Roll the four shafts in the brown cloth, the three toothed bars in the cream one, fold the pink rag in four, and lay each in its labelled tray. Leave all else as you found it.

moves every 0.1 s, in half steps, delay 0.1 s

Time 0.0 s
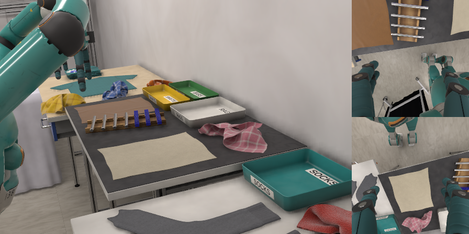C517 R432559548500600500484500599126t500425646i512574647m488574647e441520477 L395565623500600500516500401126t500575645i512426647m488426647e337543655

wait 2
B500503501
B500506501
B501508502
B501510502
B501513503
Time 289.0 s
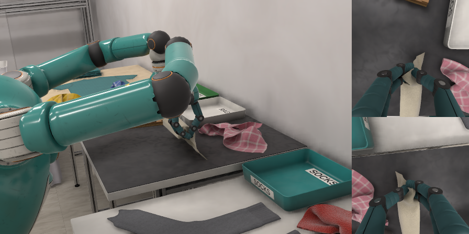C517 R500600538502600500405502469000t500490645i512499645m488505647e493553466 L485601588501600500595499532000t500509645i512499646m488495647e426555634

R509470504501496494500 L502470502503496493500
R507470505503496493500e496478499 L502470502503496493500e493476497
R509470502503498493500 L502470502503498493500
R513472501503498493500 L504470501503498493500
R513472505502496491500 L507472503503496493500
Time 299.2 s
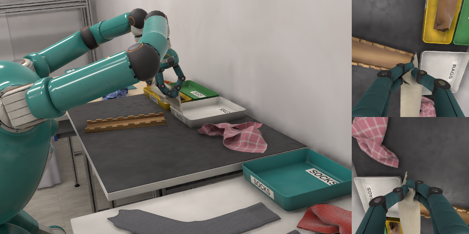C517 R491586598513599505407514465000t500490645i512499645m488505647e476546523 L473587647512599505592487536000t500509645i512499646m488495647e409547690

B501510500
B501510500
B501510499
B501509499
B501508500
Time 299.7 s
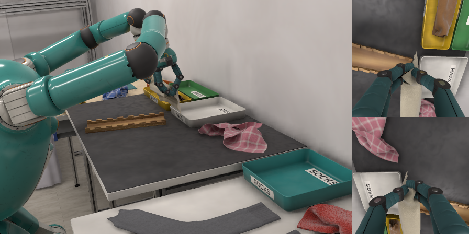C517 R489586603513599505407514465000t500490645i512499645m488505647e474546529 L471587652512599505592487536000t500509645i512499646m488495647e408547695

B501506501
B501505500
B501504500
hold
hold
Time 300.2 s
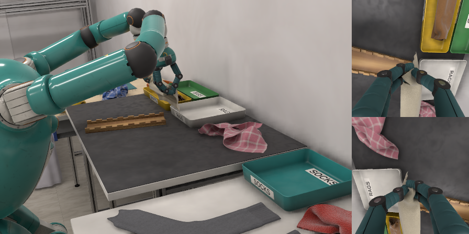C517 R488586606513599505407514465000t500490645i512499645m488505647e473546532 L470587655512599505592487536000t500509645i512499646m488495647e407547698

B500501500
B500503500
B500505500
B500506500
B501507500
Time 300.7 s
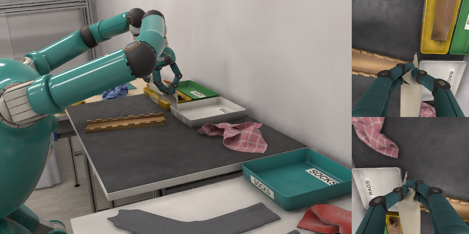C517 R488586607513599505407514465000t500490645i512499645m488505647e473546533 L470587656512599505592487536000t500509645i512499646m488495647e407547699

B501508500
B501510499
B501510499
B501510500
B501510500
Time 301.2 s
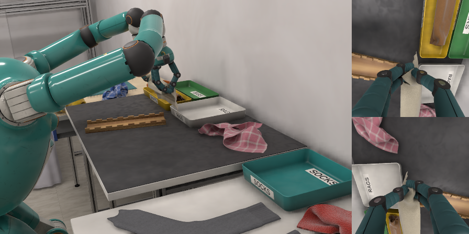C517 R487586612513599505407514465000t500490645i512499645m488505647e472546537 L469587661512599505592487536000t500509645i512499646m488495647e406547704

B501510500
B501510500
B501509500
B501508500
B501506500
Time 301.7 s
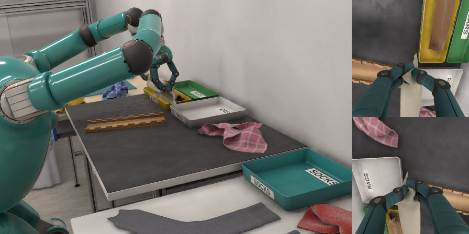C517 R485586617513599505407514465000t500490645i512499645m488505647e470546542 L467587666512599505592487536000t500509645i512499646m488495647e404547709

B501505500
B500504500
hold
hold
B501501500
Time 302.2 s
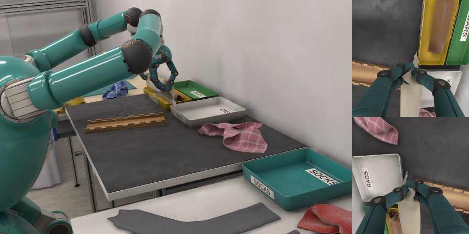C517 R485586619513599505407514465000t500490645i512499645m488505647e470546545 L467587668512599505592487536000t500509645i512499646m488495647e404547711

B501503500
B501505500
B500506500
B500508500
B501509500
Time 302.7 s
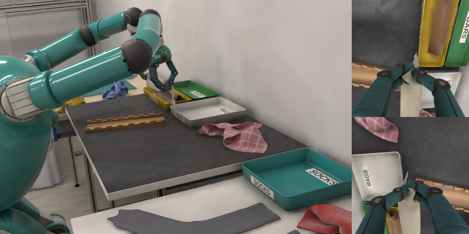C517 R484586621513599505407514465000t500490645i512499645m488505647e469546546 L466587670512599505592487536000t500509645i512499646m488495647e403547713

B501509500
B501510500
B501510500
B501510500
B501510500
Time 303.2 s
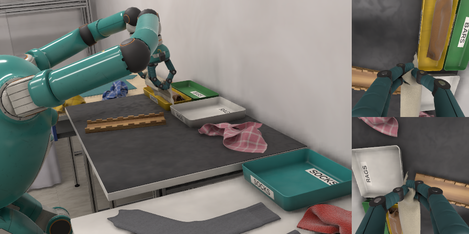C517 R483586626513599505407514465000t500490645i512499645m488505647e468546551 L465587675512599505592487536000t500509645i512499646m488495647e402547718

B501510500
B501509500
B501508500
B501506499
B501505499
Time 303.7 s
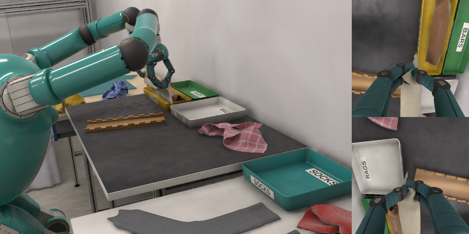C517 R482586631513599505407514465000t500490645i512499645m488505647e466546556 L464587679512599505592487536000t500509645i512499646m488495647e401547723

hold
B500502501
hold
B500502500
B501503499
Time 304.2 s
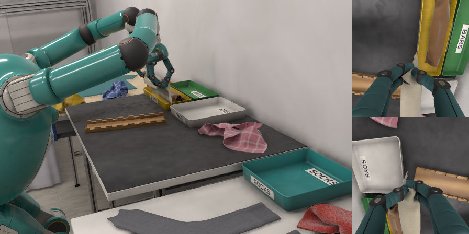C517 R481586632513599505407514465000t500490645i512499645m488505647e466546558 L463587681512599505592487536000t500509645i512499646m488495647e400547724

B501505500
B501506500
B500508500
B501509500
B501509500
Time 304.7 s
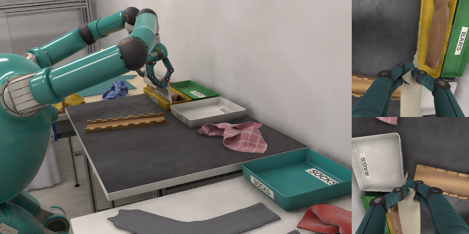C517 R481586635513599505407514465000t500490645i512499645m488505647e465546560 L463587683512599505592487536000t500509645i512499646m488495647e400547727

B501510500
B501510500
B501510500
B501510500
B501510500
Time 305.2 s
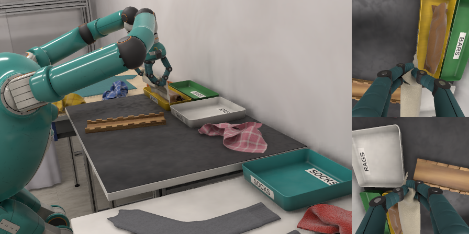C517 R479586640513599505407514465000t500490645i512499645m488505647e464546565 L461587689512599505592487536000t500509645i512499646m488495647e398547732

B501509500
B501507500
B501506500
B501504500
B500503500
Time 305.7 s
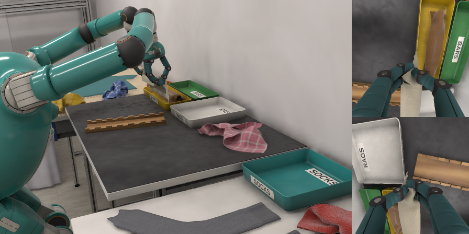C517 R478586644513599505407514465000t500490645i512499645m488505647e463546570 L460587693512599505592487536000t500509645i512499646m488495647e397547736

hold
B500501500
B500502500
B501504500
B501506500
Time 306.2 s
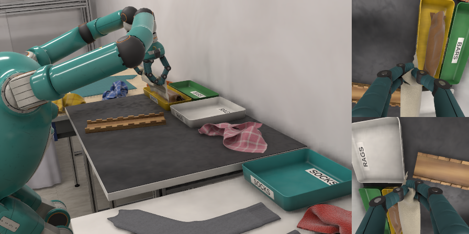C517 R478586645513599505407514465000t500490645i512499645m488505647e463546571 L460587694512599505592487536000t500509645i512499646m488495647e397547737

B501508499
B501510499
B501512500
B501513500
B501514500
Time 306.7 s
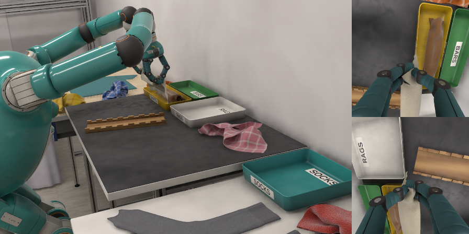C517 R477586650513599505407514465000t500490645i512499645m488505647e461546575 L459587698512599505592487536000t500509645i512499646m488495647e396547742

B502514500
B502515500
B502516500
B502517500
B502517500
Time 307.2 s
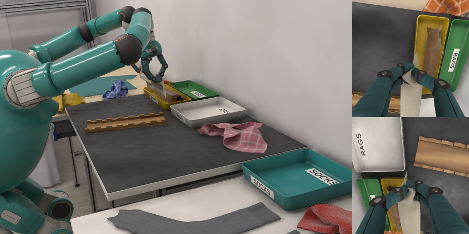C517 R475586657513599505407514465000t500490645i512499645m488505647e459546583 L457587706512599505592487536000t500509645i512499646m488495647e394547749

B502517500
B502517500
B501517500
B501516500
B502515499
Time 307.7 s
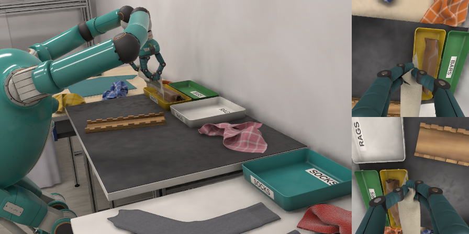C517 R472586666513599505407514465000t500490645i512499645m488505647e457546592 L454587715512599505592487536000t500509645i512499646m488495647e392547758

B502513499
B501512500
B501511500
B501510500
B501508500
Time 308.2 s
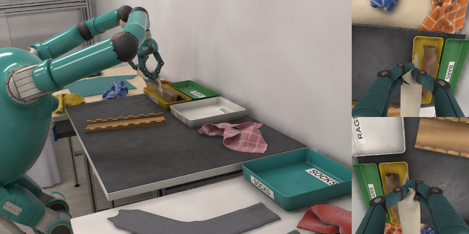C517 R470586673513599505407514465000t500490645i512499645m488505647e455546598 L453587722513599505593487535000t500509645i512499646m488495647e390547765

B501506500
B501504500
hold
B500501500
hold
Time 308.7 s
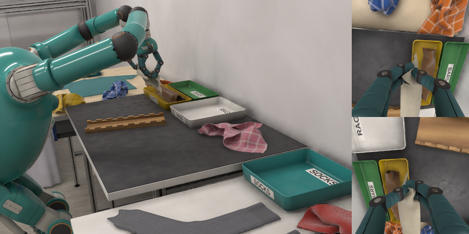C517 R470586675513599505407514465000t500490645i512499645m488505647e454546601 L452587724512599505593487536000t500509645i512499646m488495647e389547768

hold
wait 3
R509498502502500498500 L509498502502500498500
R518496506501500496500 L518496506501500496500
R525496511503500493500 L524496509503500493500
R529496512502498491500 L529496512502500491500
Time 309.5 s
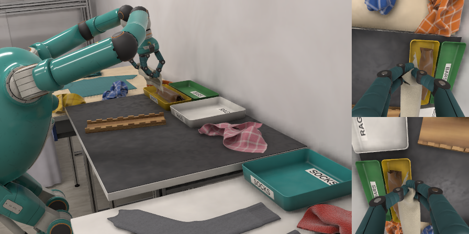C517 R472585676515599505408516465000t500490645i512499645m488505647e454546602 L455586725514599506592485535000t500509645i512499646m488495647e390547768

R533496511502500491500 L533496511502500491500
R533496513504500491500 L533496513502500491500
R533498513504500491500 L533498513504500491500
R533500513504498491500 L533500511504500491500
R533500511502498491500 L533500511504500491500
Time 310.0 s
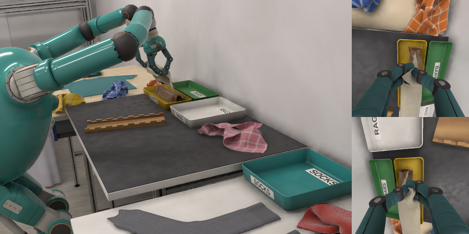C517 R481585680522597509409524465000t500490645i512499645m488505647e454546604 L463586729522597509591476535000t500509645i512499646m488495647e391547766

R533500511502500491500 L533500513502500489500
R533502513504500491500 L533502513502500489500
R533506513504500491500 L535506513504500491500
R532508514504500491500 L533508511504500491500
R531510512504500489500 L531510510502500491500e502502498
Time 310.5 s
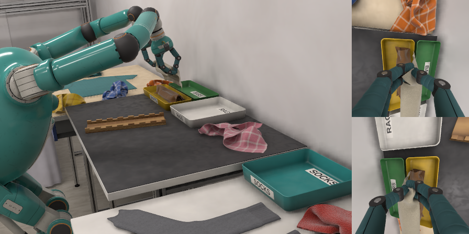C517 R491585683530595511412532466000t500490645i512499645m488505647e455548607 L473586732530595512589468534000t500509645i512499646m488495647e394549764

R527514511504500491500e500502500 L525514511502498491500
R522518510503500493500 L522518508502500491500
R520524508503500493500 L520526506502500491500
R518532506503500493500 L518532508503500493500
R518532506503500493500 L518532508503500495500
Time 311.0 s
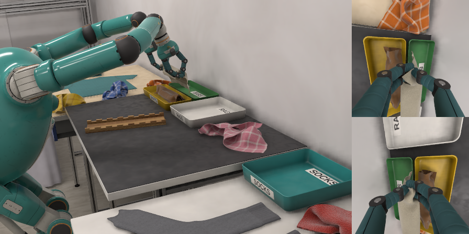C517 R497591686536592514414539467000t500490645i512499645m488505647e455550608 L479592735537592514586461533000t500509645i512499646m488495647e394551764

R520530508 L520530506501500496500
R520528508502500498500 L522528508
R520528508502500498500 L522528508500500498500
R522526510 L522526508502500498500
R524524509 L524522509
